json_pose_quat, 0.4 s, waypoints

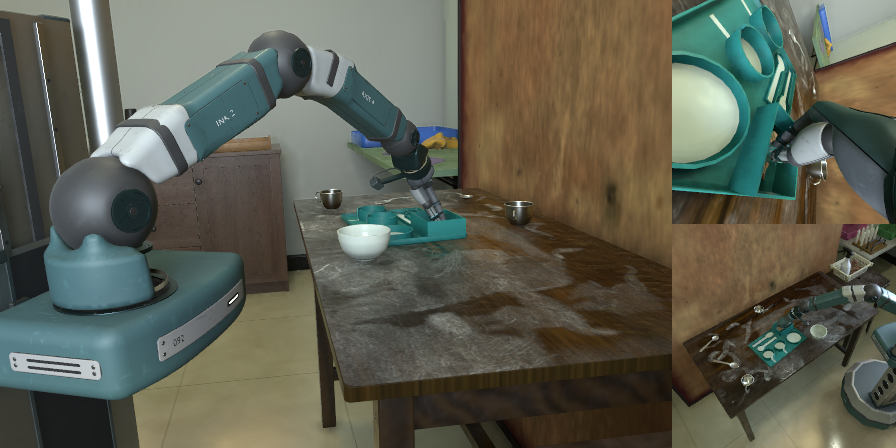R 356 708 33, 42 5 -91, -12 99 0, 0, tips 15 40 125, 23 53 126, 4 48 125. Base. Camera 499 -542 315, -28 93 -22, 96 28 -5
{"arm": {"position": [0.356, 0.708, 0.033], "rotation": [0.216, -0.061, 0.974, 0.015], "gripper": 0.000, "thumb": [0.015, 0.040, 0.125], "index": [0.023, 0.053, 0.126], "middle": [0.004, 0.048, 0.125]}, "base": [0.000, 0.000, 0.000]}

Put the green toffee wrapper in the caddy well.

{"arm": {"position": [0.356, 0.708, 0.051], "rotation": [0.217, -0.060, 0.974, 0.014], "thumb": [0.016, 0.038, 0.124], "index": [0.022, 0.056, 0.125], "middle": [0.004, 0.057, 0.125]}}
